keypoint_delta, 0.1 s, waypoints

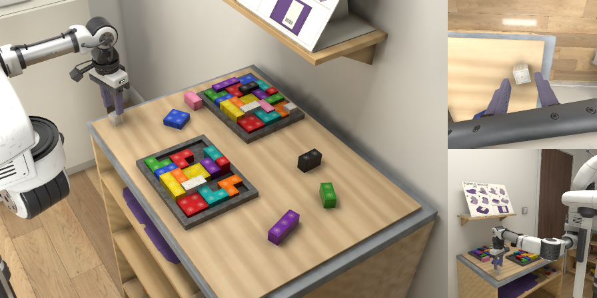R -300 883 1199, 0 100 0, -74 0 68, 41. Base. Camera 953, 0 65 76, 100 0 0

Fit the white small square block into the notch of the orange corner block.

R500515500501499500501499500 B500500500
